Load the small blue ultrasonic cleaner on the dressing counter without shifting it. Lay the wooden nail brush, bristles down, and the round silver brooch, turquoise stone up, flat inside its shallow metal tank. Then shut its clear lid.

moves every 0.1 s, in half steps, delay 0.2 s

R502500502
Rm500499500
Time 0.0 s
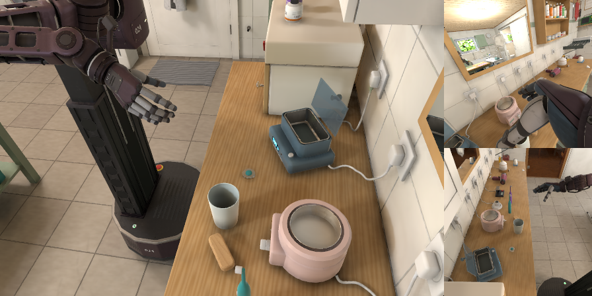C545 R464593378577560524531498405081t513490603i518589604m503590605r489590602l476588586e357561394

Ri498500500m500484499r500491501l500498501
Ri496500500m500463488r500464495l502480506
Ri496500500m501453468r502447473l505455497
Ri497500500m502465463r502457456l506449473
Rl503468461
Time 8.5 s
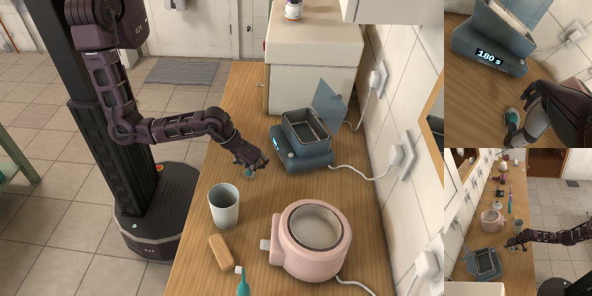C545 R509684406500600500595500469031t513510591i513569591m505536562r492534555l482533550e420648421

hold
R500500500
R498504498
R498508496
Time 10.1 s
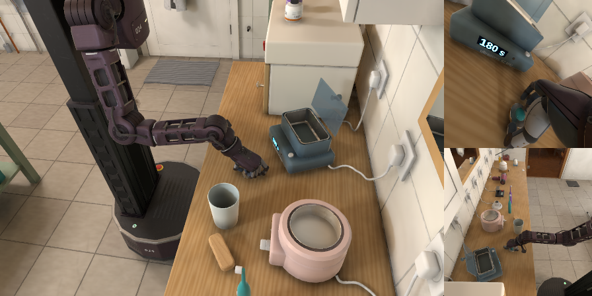C545 R509689405500600500595500469031t513510591i513569591m505536562r492534555l482533550e420648421

hold
R496498500500498500500t501505500i501495500
R494498501
Ri500495500
Rt500503500i500495500
Ri500495500
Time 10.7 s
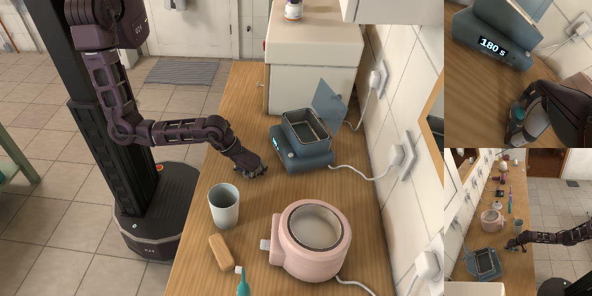C545 R508689405500600500595500470025t514513591i513566591m505536562r492534555l482533550e419648421

R500500502t500502500i501495500
Rt499500499i500498499
Rt500503499i501496499m500500498r500500498l500500499
Rt500505499m500500497l500500498
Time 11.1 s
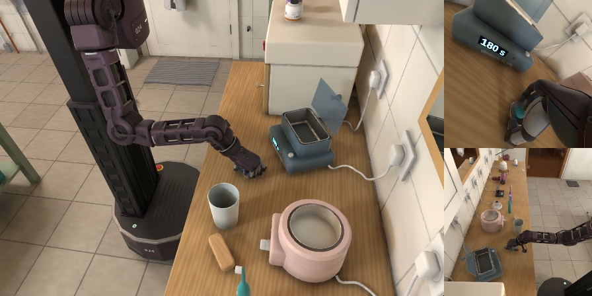C545 R508689405500600500595500470022t514515591i514562592m505536562r492534555l482533550e419648421

Rt501507499i501494499r500500497
Rt501508498i501492498m500500497l501500498
Rr500500498l501501498
Rt501509498i501490497m500500497r500500498
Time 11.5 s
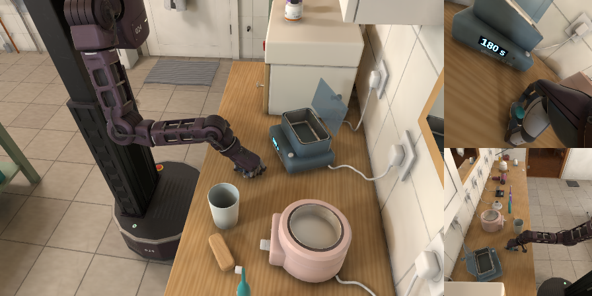C545 R508689405500600500595500470022t513515591i514562592m505536559r492534553l482533548e419648421

Rt500510497r500500498l500500498
Rt501510497i502489496m500500497r500500498l500500498
Rt501511497i502488496r500500498
R500498500m500500498r500501498l500500498
R500496502m500501498l500501498
R500494502r500501499
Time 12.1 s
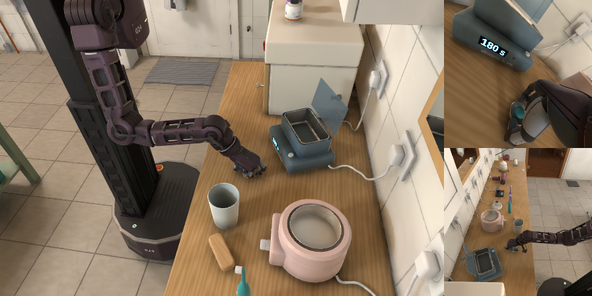C545 R508689405500600500595500470022t514515591i514562592m505537555r492534550l482534545e419648421

R500490502
R500486502
R500470502r499501499
R500446502500500498500
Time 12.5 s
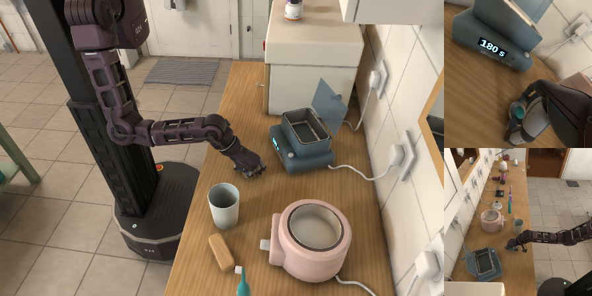C545 R508688405500600500595500470022t514515591i514561592m505538553r492535548l482535543e419648421

R509424505499502492500
R523418512496506482500
R538426519494508474500
R548444524493508470500
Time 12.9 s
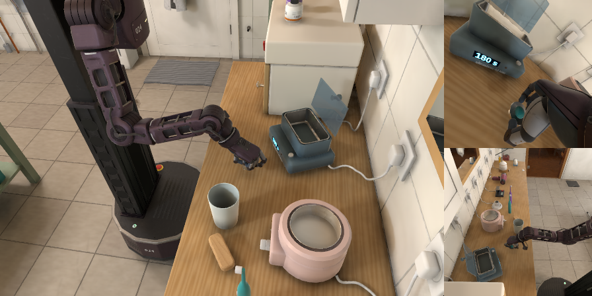C545 R508680405501600500595499470022t514515591i514561592m505538553r491536547l482535543e420648419

R559458527493510469500
R569464532493512469500
R578468535496512476500e553496525
R588470538501514492500e578476497
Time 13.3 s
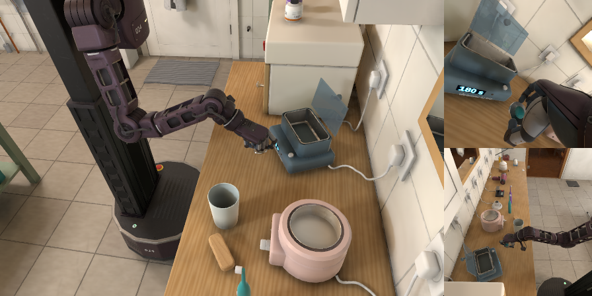C545 R519665409522597495591477464022t514515591i514561592m505538553r491536547l482535543e424649425

R588476534505514508500e599460481
R579482529508512521500e607446482
R573486527511510529500e609436486
R565488524511510531500e604428494
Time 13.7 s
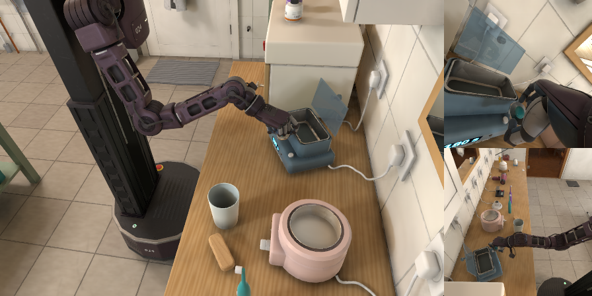C545 R536659416528596492585471455022t514515591i514561592m505538553r491536547l482535543e440645427

R554494521509510529500e591432510
R544500516508508525500e570444522
R527502512505504516500
R511500507
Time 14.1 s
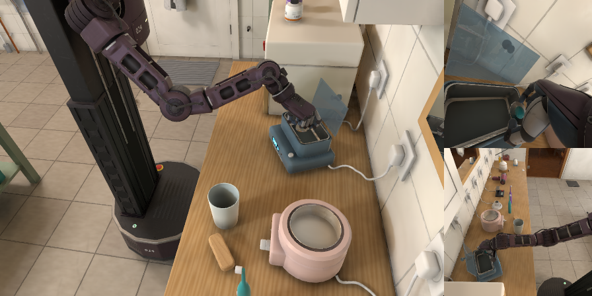C545 R550658421507600497585493447022t514515591i514561592m505538553r491536547l482535543e461631426

hold
R498498502500500500500
R498498502
hold
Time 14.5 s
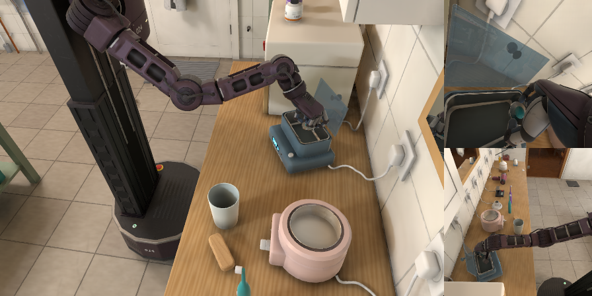C545 R553658423500600500584500446022t514515591i514561592m505538553r491536547l482535543e467626429

R498502502
R496512500
R496526500500502500500
R496542500
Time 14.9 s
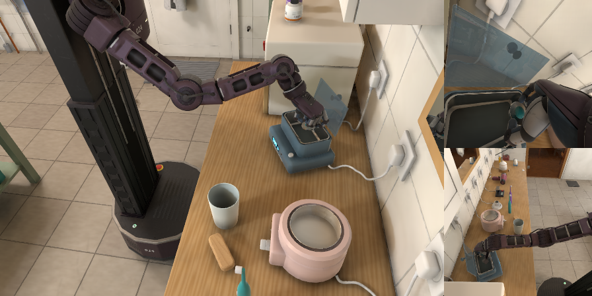C545 R553658423499600500584501446022t514515591i514561592m505538553r491536547l482535543e467626429

R498554502
R498558502
R498552502
R498536502
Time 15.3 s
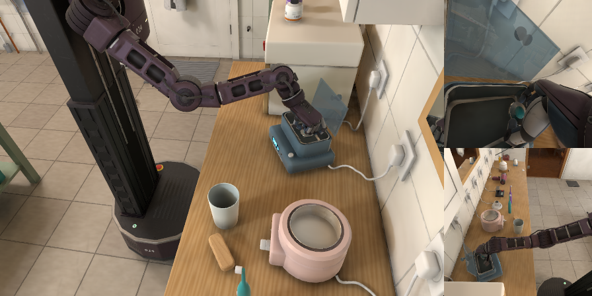C545 R553667422499600500583501445022t514515591i514561592m505538553r491536547l482535543e466628430

R498522502
R498510502
hold
hold
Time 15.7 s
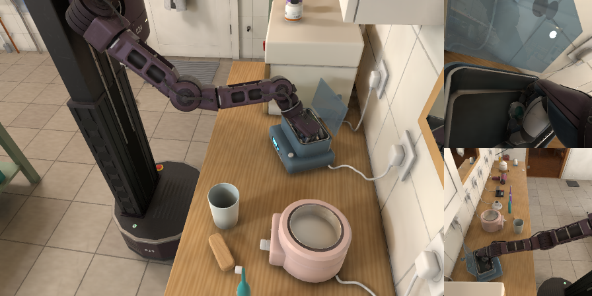C545 R553675422499600500583501445022t514515591i514561592m505538553r491536547l482535543e465629431

Rt500506498i501494498
Rt499500500i500499500
Rt500498500i500502500
Rt499496500i499504500
hold
Rt499498500i500502500
R498496502t498498500
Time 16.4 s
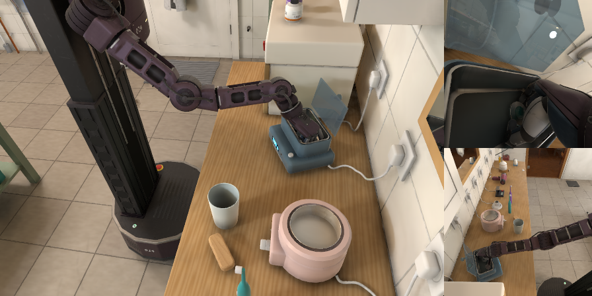C545 R553676422499600500583501445025t514513591i514563592m505538553r491536547l482535543e465629431

hold
R498486502t499498500
R498470502
R498452502t500499500
R498434502
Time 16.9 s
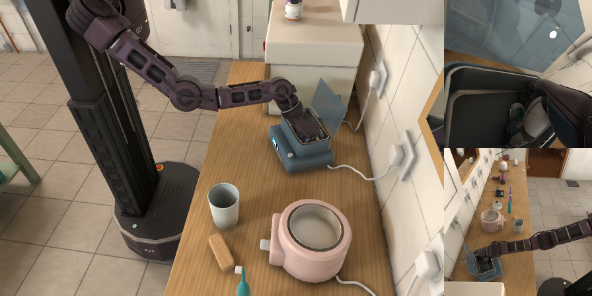C545 R553675422499600500583501445028t513511591i514565592m505538553r491536547l482535543e465629431

R498426502
R498428502t501499500
R498446502t500502500m500499504r500500501l500500501
R500472502m500499506r500499505l500498505
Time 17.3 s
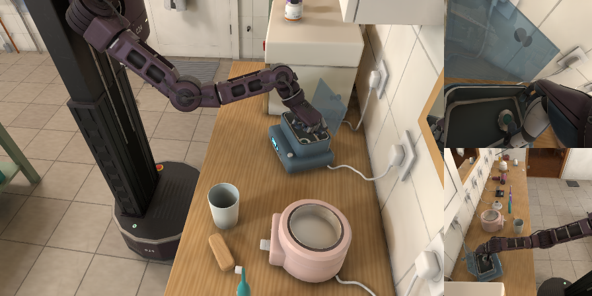C545 R553663422500600500583500445028t513510591i514565592m505538553r491536547l482535543e466628430

R500492502t500502499m500499506r500500504l500499504
Rm500500505r500499502l500499502
Rm500500504r500500502l501500501
Rl501500501
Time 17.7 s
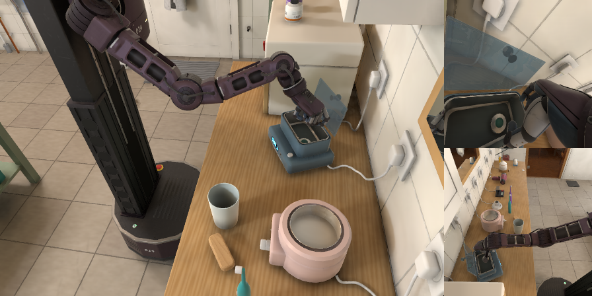C545 R553656422499600500583501445026t513512591i514565592m505536557r491535550l482533546e467626429

hold
R496498502r500500502l500500501
Rl500500501
Rl500500501
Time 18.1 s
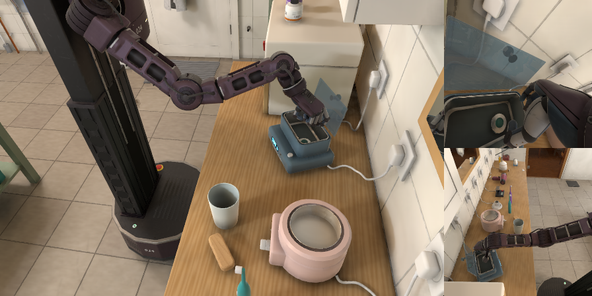C545 R553656422499600500583501445026t514513590i514565592m505536562r491535553l482533548e467626429

Rl500500501
Rr500499501
hold
Ri499501500l501500501
Rt500499503i499503504
Rt502494510i499510511
Rt501486513i499518512
Rt501480509i500519507
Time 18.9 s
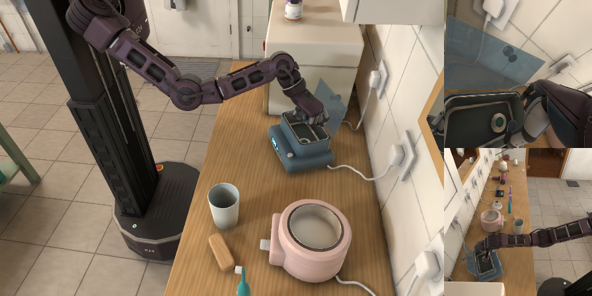C545 R553656422499600500583501445028t514512592i513568594m505536562r491534555l482533550e467626429

Rt500483503
Rt498491500
hold
Rt498499500
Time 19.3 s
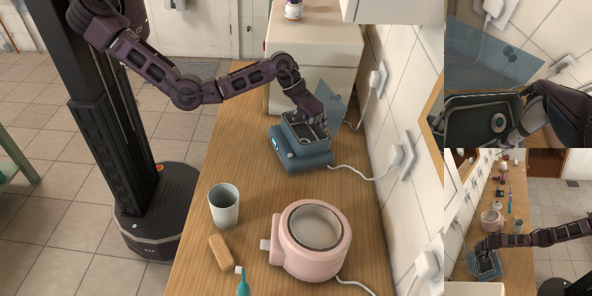C545 R553656422499600500583501445057t515493604i512588604m505536562r491534555l482533550e467626429

R496498498t499509501i500495501
R480494480494494497500t499505501e478506460
R460492458487486495500t500510503i500491503m500500499r500500499l500500499e456514434
R442492435483478494500t500502500i500494500m500501500r501500500l500499500e432524422
R433494426481472492500r501500500e420524421
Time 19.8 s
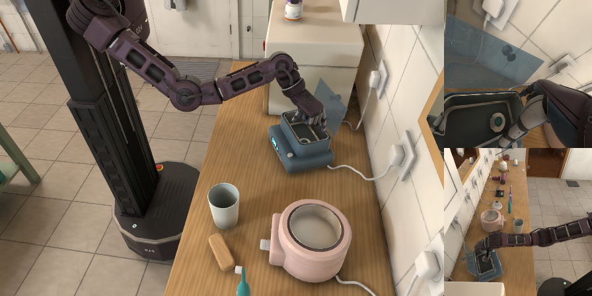C545 R551656421500600499584499446054t512494604i512584605m505536562r491534555l482533550e465627426

R430494420479472492500t500499499i500499499m500500501r500500501
R428494418479472492500t500502499
R428494416479472492500t500507501i500493501m500500499r499500499l500501499
R430494416481472494500t500502500i500500501m500500499r499500500l500501500
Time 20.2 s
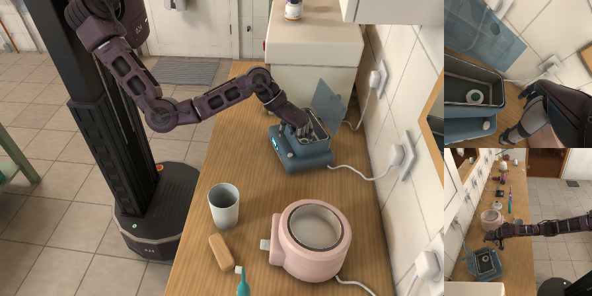C545 R539654405507599486592488463048t513497605i513578605m505537562r492534555l482532550e449631409

R430496416484472496500i500501500m500499500r500501500
R430496416484472497500m500500501r500500501e408464434
R430496416486472501500e412450438
R430498416488472505500i500501500
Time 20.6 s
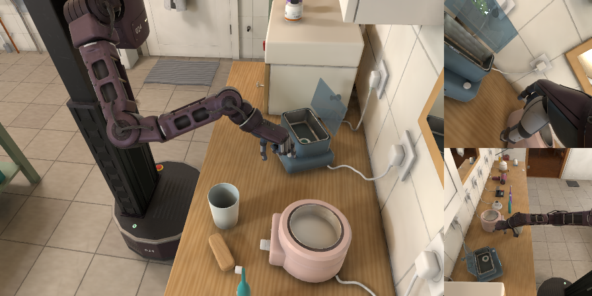C545 R524653387516595475597480485044t513501605i512577606m505537562r491534555l482533550e429628393

R430498414491472509500
R432498416491474511500
R434496416493474513500
R432498416493474513500
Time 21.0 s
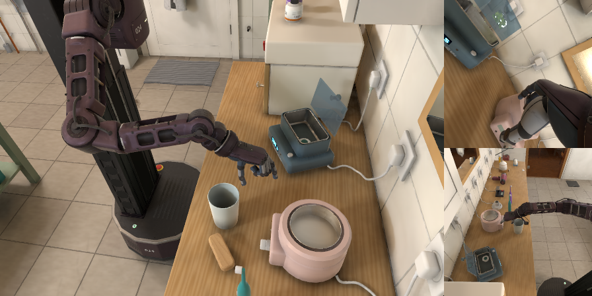C545 R512653371519593470598481505045t513500605i512579605m505537563r491534556l482533550e412615380

R432498414493474513500
R434504418493476513500e485468491
R445526429495476513500e500516504
R457556448495478513500e511550515
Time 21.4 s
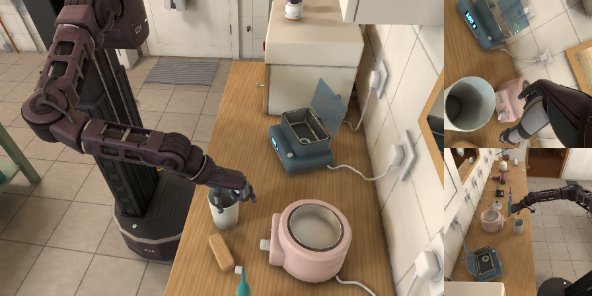C545 R496653350517593468596492527045t513500605i512579606m505537563r491534556l482533550e405596373

R477570472497484508500
R491568495
R498542504
R500514504498498500500
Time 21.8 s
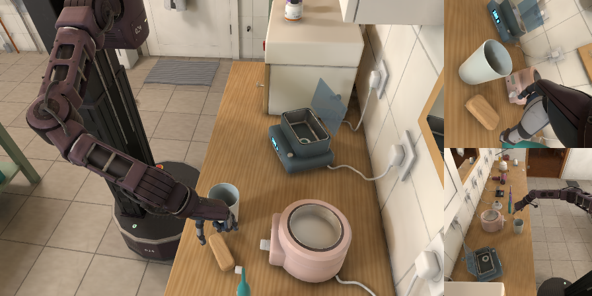C545 R486662337515594468591499540045t513500605i512579606m505537563r491534556l482533550e406603375

hold
hold
R502520504t500504500i500496500
R502540504
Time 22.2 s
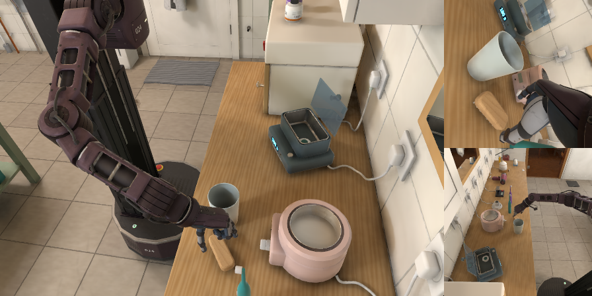C545 R486667338515594468591500542045t513500605i512579606m505537563r491534556l482533550e408607376

R502550504500502500500t500504500i500496500
R502546502t500504500i500496500
R500538500i500496500
R500526500t500503500i500496500
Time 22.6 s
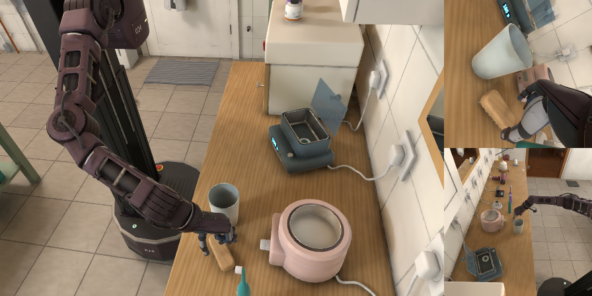C545 R487674338515594468591500542040t513504605i512575606m505537563r491534556l482533550e410612379

R500512502t500503500i500496500
Rt500503500i500496500
Rt500503500i500496500
Rt500504500i500495500
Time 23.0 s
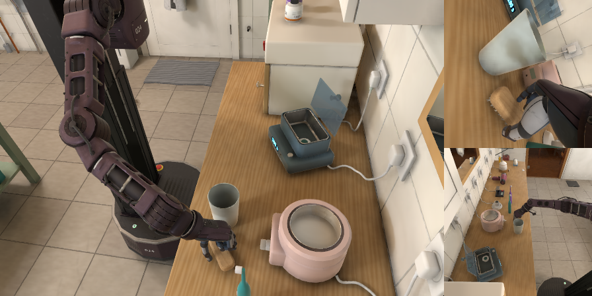C545 R487680337515594468591500541035t513507605i512571606m505537563r491534556l482533550e414616381

R500498502t500504500i500495500
Rt500504500i500494500
Rt500504500i500494500
Rt500504500i500494500
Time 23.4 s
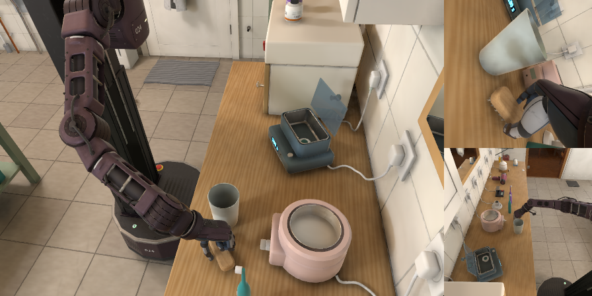C545 R487680337515594468591500541027t513511605i513564606m505537563r491534556l482533550e414616381

Rt500504500i500494500
Ri500494499m500500499r500500499
Rt501512498i502488497m500500497r500500498l500500498
Rt502519496i503483495r500500497
Rt501520495i502483494m500500497l501500498
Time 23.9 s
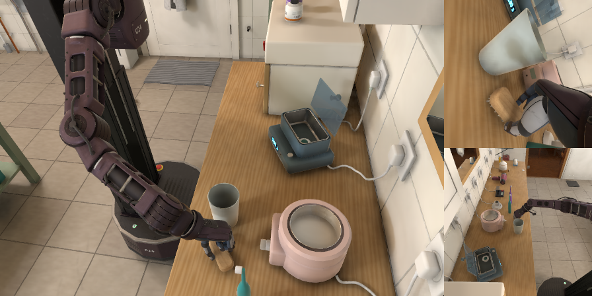C545 R487680337515594468591500541022t513514605i512559606m505537562r491534556l482533550e414616381

R500496502t501521495i502481494m500500497r500500498l501501498
R500488502r500500498
R500468502m500500497r500500498l500500498
R498438502r500500498l500500498
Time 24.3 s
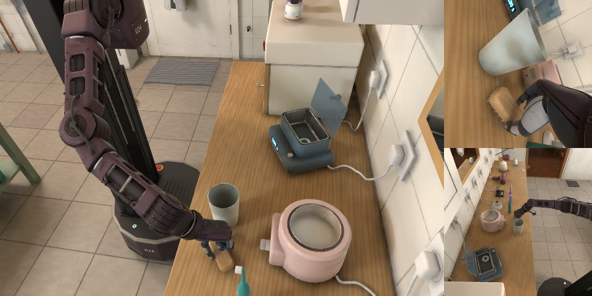C545 R487680337515594468591500541020t513515604i512558605m505537559r491534553l482534548e414616381

R498412502500502498500
R498396502500502496500m500500498r500500498l500500498e463428469
R503392510499502494500
R512394521500502496500
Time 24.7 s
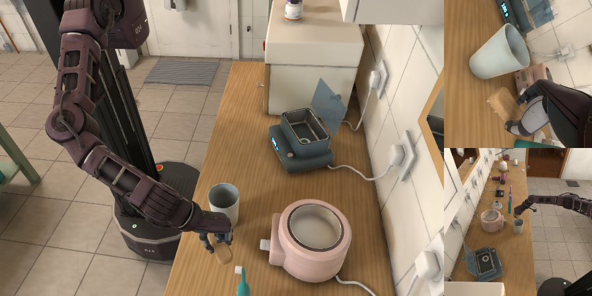C545 R487669337515593467591500541020t513515604i512558605m505537556r492534551l482534545e408609377

R526416544499502494500m500501498r500501498l500501499
R545450570499502492500
R556480587501504492500
R561494595501504492500
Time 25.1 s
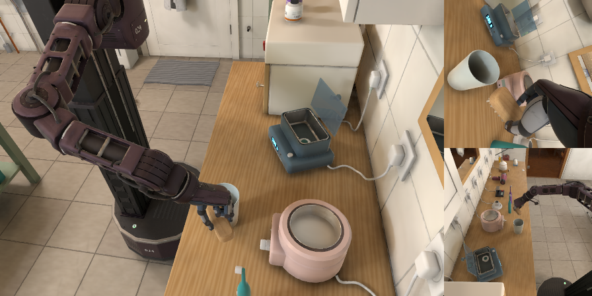C545 R489648341518592466592497539020t513516604i512558605m505537554r492534549l482534544e403592372

R561500597501504492500
R561500597499504492500
R563500595499504492500
R563498595501504494500
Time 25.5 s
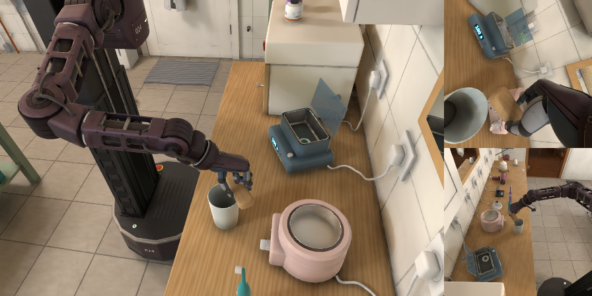C545 R501646360522591466593492537020t513516604i512558605m505538553r492534548l482535543e406596373

R561498595502504496500
R561500595502504498500
R561500595504504502500
R563500595508504503500
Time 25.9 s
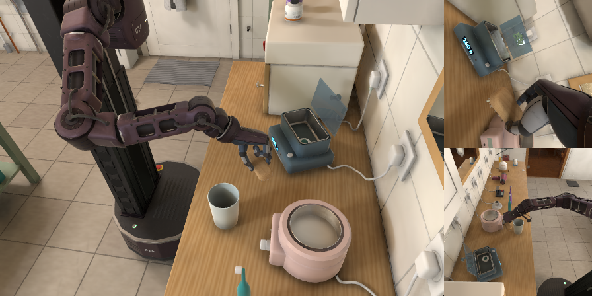C545 R514646379524591465593488534020t513516604i512558605m505538553r492534548l482535543e417611379

R563500593509504507500
R561500593511504509500
R561500595511504511500
R563500595511504513500
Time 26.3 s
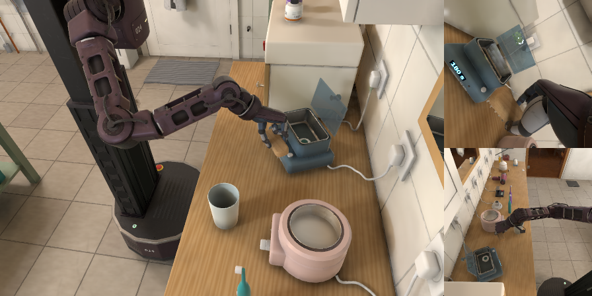C545 R526647396522592469594488531020t513516604i512558605m505538553r492534548l482535543e434621389

R563500593511504513500
R561500593511506511500
R556504585511504511500
R545506570509504509500
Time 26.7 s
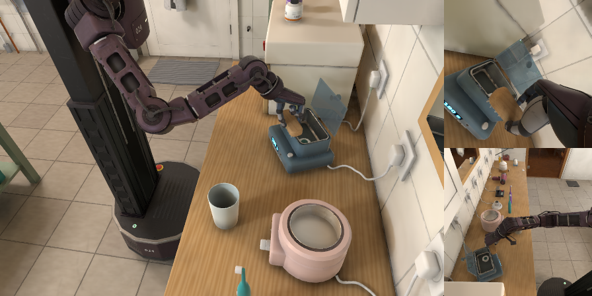C545 R540647418511597476596495526020t513516604i512558605m505538553r492534548l482535543e452623402

R529506548507502505500
R512502523
hold
hold
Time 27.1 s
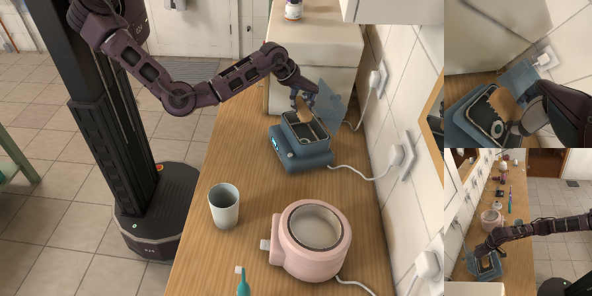C545 R550649433504598482597501523020t513516604i512558605m505538553r492534548l482535543e464621415

hold
hold
R500504496512500503500
R501512490527500506500
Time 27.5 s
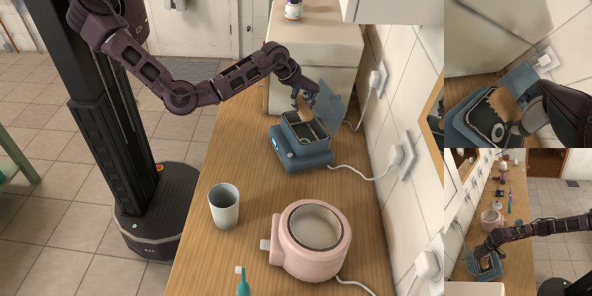C545 R550649433504598483597500524020t513516604i512558605m505538553r492534548l482535543e465621415

R501522488533500507500
R501532492535500509500
R502540496535500509500
R500544496533500507500
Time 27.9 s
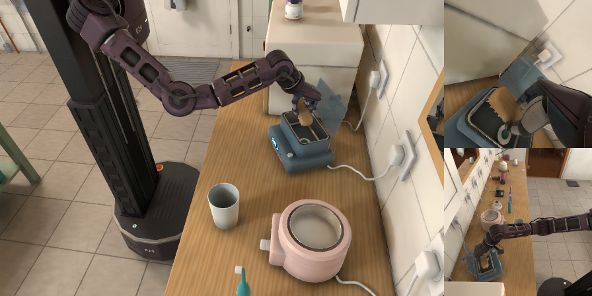C545 R551652432500600498597500524020t513516604i512558605m505538553r492534548l482535543e464621414

R498540498520500504500
R498530500
R498518502
R498510502496500498500
